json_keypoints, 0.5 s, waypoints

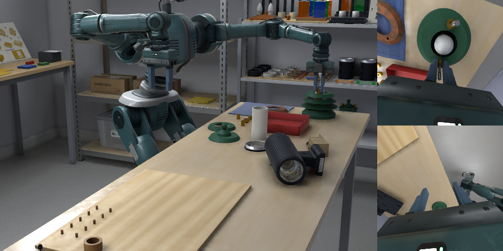R 443 -409 988, 0 0 -100, -99 -17 0, 61. L 552 386 878, 0 -1 -100, 93 38 0, 14. Base. Camera 1691 -1503 1311, -69 67 -27, 70 71 -1
{"right": {"points": [443.3, -408.2, 1108.5, 483.0, -401.9, 988.4, 403.4, -415.3, 988.5]}, "left": {"points": [551.5, 386.9, 997.6, 567.4, 392.6, 877.6, 536.3, 379.9, 877.6]}, "base": [0.0, 0.0, 0.000]}

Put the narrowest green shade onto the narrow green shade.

{"right": {"points": [443.7, -408.1, 1108.6, 483.3, -401.8, 988.6, 403.8, -415.2, 988.7]}, "left": {"points": [551.8, 387.1, 1013.5, 575.4, 395.9, 893.4, 528.5, 376.9, 893.5]}, "base": [0.0, -0.1, 0.000]}
